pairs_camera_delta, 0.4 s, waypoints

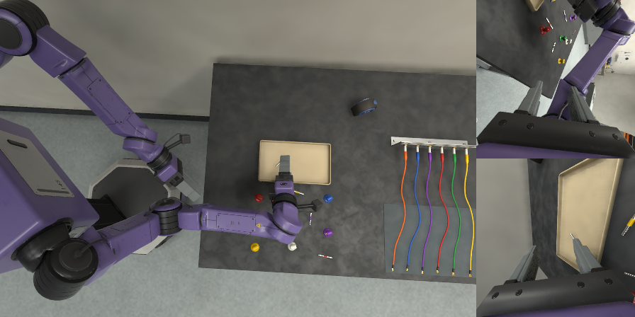R 147 29 921, 14 -70 70, 18 71 68, 65. L -128 93 865, 60 67 43, 20 40 -90, 50. Camera 1009, -1 -16 -99

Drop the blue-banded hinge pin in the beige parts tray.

R: position x=-29 y=+13 z=-52 rotation rx=+0.1 ry=-0.2 rz=-0.2 | L: position x=+0 y=+0 z=+0
